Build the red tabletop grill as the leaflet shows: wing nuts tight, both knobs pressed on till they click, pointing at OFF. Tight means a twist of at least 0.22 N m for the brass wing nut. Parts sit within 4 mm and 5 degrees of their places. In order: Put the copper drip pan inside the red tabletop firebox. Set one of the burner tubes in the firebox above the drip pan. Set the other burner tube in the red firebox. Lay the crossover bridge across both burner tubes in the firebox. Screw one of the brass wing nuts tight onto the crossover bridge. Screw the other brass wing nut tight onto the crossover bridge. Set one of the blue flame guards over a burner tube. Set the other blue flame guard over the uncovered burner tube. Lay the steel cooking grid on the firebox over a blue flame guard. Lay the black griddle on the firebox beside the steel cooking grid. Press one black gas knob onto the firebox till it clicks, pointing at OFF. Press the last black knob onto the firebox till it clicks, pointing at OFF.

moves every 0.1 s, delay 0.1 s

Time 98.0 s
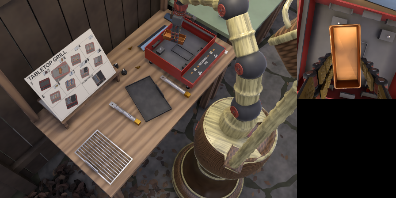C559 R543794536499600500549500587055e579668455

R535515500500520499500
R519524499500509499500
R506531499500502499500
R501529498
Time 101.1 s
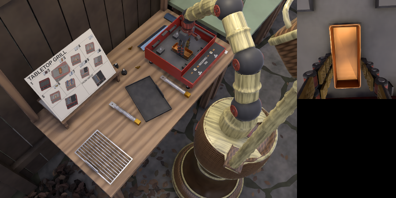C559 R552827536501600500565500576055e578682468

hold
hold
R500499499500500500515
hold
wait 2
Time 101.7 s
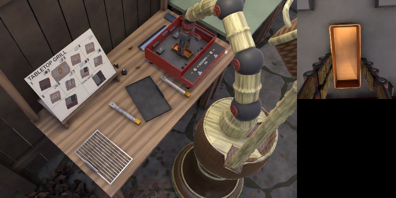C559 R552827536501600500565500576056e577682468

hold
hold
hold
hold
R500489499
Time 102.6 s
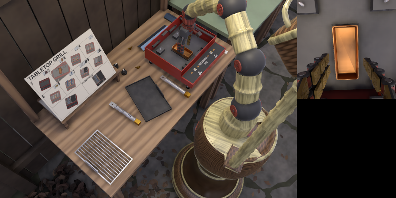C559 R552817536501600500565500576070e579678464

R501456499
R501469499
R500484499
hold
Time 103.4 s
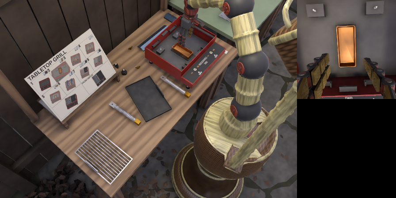C559 R552802536500600500565500576071e582670457

hold
R501498498
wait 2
R501498499
hold
R500498496501500500465
R496495483501500499500
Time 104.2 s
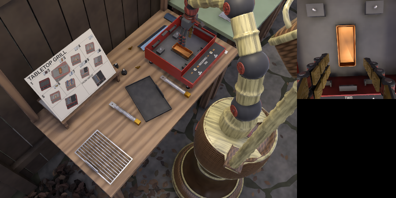C559 R552802536500600500565500576070e582670457

R492493468502500498500
R487490454503500498500
R485489446503500497500
R485488443503501497500
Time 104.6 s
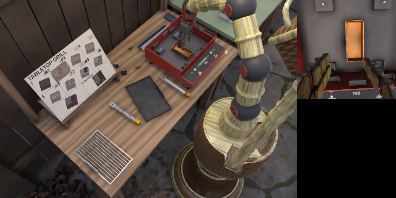C559 R549800525502600503565497576065e581665448

R485489443503501497500
R485490444502500497500e499484465
R484490444502500497500e500486466
R484493444503500497500
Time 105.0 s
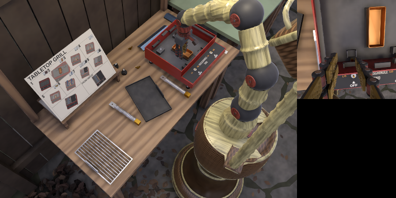C559 R542795500507599509565489576035e581656427

R485501444503500497500
R487513452502501498500
R490527463501501499500
R495540478
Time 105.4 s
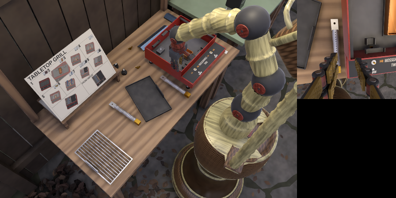C559 R536798479511598514565482574035e580655419

R497545490499500500500
R500547497
R501546499
R502542499
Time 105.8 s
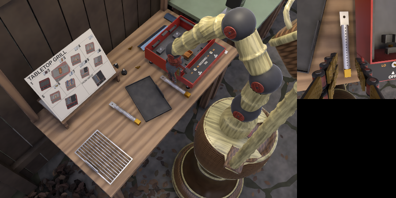C559 R535814475512598514565482574035e572661425

R502535499
R501520500
R501507500
hold
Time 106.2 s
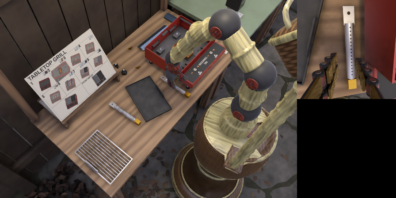C559 R535829475511598513565483574035e565669432

hold
hold
hold
R500499501
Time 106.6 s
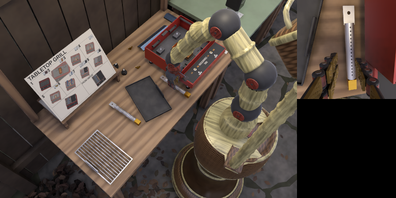C559 R535829475511598513565483574035e565669432

R500499502
R501499501
hold
hold
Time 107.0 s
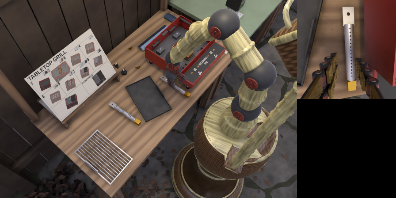C559 R535829475511598513565483574035e565669432

R501508504503499497495
R501518508505499495500
R501521508505500495500
R502518506503500497500
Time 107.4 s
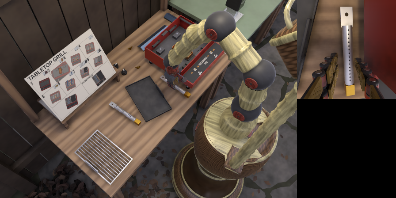C559 R535834477515597517563477574033e562672434

R504514504
R505513502
R503509502501500500500
R502507501
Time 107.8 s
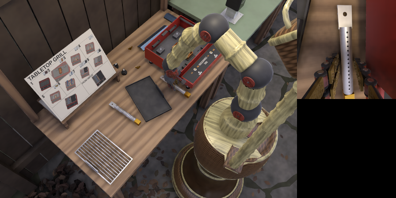C559 R536840479517597519563475574030e558678437

R500503499
R498500497
R495498493
R492498490
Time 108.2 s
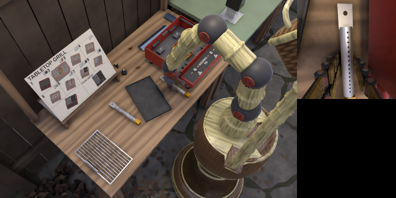C559 R536842479517597519563474573031e557680437

R491498488
R492499490499500501500
R496500494496500503500
R501501499493500506500
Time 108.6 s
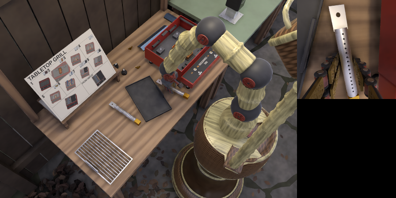C559 R532842475517597519563475574031e555680435

R504502502490500509500
R505503502489500510500
R503502503490500509500
R502501503492500507500
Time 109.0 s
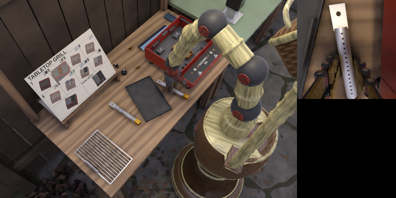C559 R533843475504600504565494576030e558677444

R501500502495500504500
hold
hold
hold
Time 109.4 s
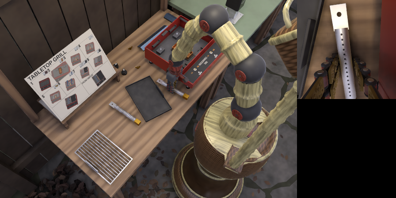C559 R533843476500600500565500576030e559677447

hold
R501498499
R501498498
hold
hold
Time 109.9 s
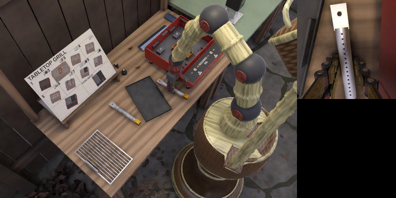C559 R533843476501600500565500576030e559677447

hold
R501499500500500500470
hold
hold
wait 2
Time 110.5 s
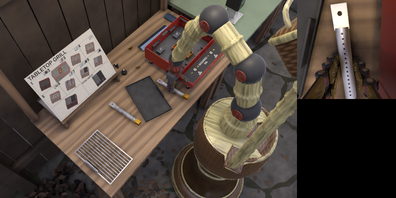C559 R533843476501600500565500576027e559677447

hold
hold
hold
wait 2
R500482499
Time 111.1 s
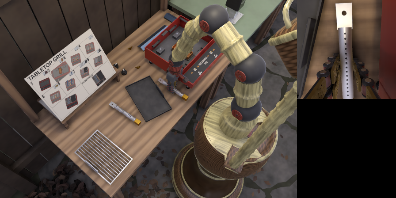C559 R533843476501600500565500576024e559677447

R500465499
R500450499
R502447498
R500444500
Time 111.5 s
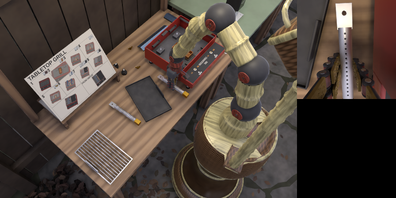C559 R533830476500600500565500576024e567666437

R500445501
R500446506
R501450514
R501459530
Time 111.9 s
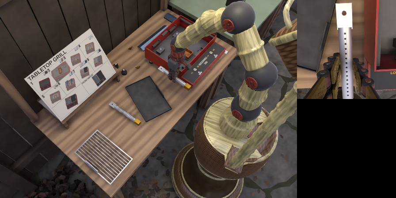C559 R533811476500600500565500576024e575658429

R501470544
R501481555500500500500
R501488559
R503493559
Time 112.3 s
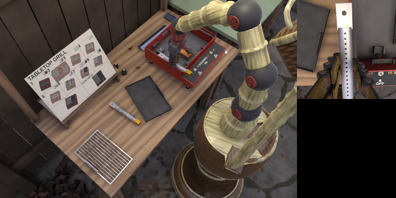C559 R533798492500600499565501576024e578657432

R503496557
R502503553
R501513547
R501527529
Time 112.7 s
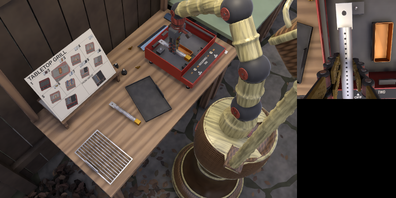C559 R534798516500600499565501576024e575663446

R501539511
R501542499
R500535497
R500520497
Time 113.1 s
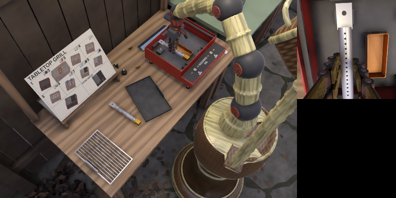C559 R534812524500600499565500576024e571672456

R500507498
hold
hold
hold
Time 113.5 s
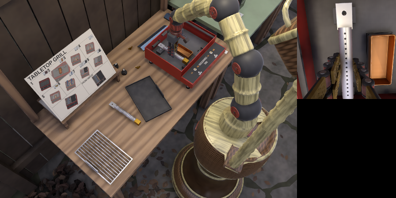C559 R534818524500600500565500576024e570674458

hold
hold
hold
R500506498
R500515499
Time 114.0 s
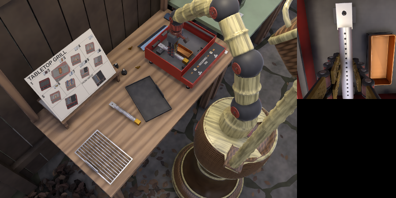C559 R534818524500600500565500576024e570674458

R500518499
R500514499
R501511498
R501510498
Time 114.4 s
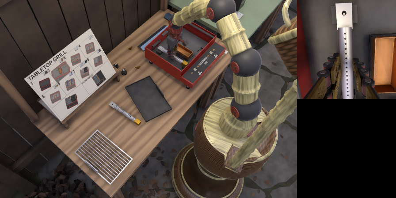C559 R534826524500600500565500576024e568679462

R500506499500500500500
R500501499
hold
hold
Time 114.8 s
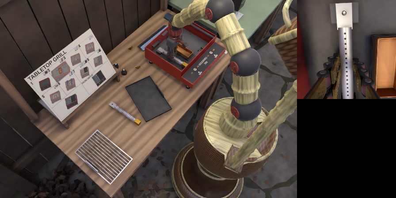C559 R533828524500600500565500576024e567680463

R501499498500500500514
hold
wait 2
R500498499
hold
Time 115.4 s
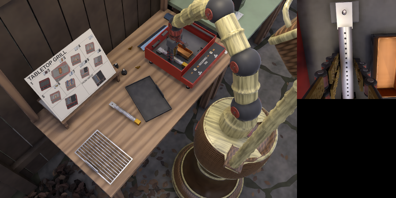C559 R534828524501600500565500576034e567680463

R500489499
R501474499
R500458499
R501451498
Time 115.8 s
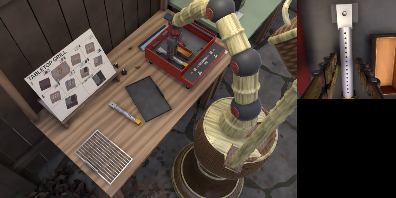C559 R533824524500600500565500576038e568678461

R500451499
R500456500500500500500
R500468500
hold
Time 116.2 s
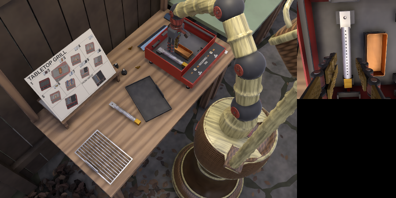C559 R533803524500600500565500576038e573668452

R500495499
hold
hold
R492498485500500500512
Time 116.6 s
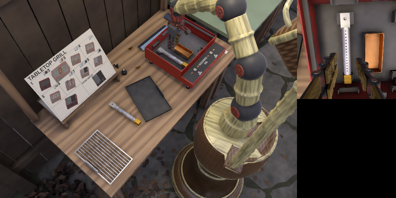C559 R533802524500600500565500576038e573667452

R482498472
R472498459501499500500
R468498455
R467499451
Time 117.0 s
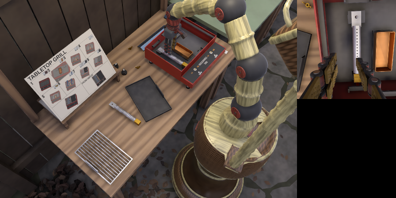C559 R525801513500600501564499577046e570665444

R467499452499499501500
R467500453
R467502453
R467505452
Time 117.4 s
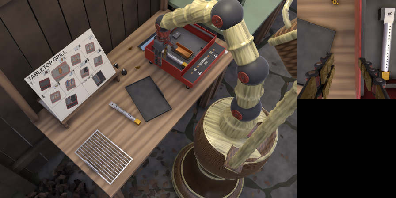C559 R512802494500600501564499577050e565663435

R466508452499499501500
R467510453
R468513454499499500500
R468516455
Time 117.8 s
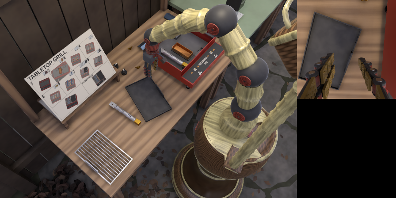C559 R499805477500600501563499578050e560663430

R468519456499499501500
R470522457
R471524458499499501500
R471525458
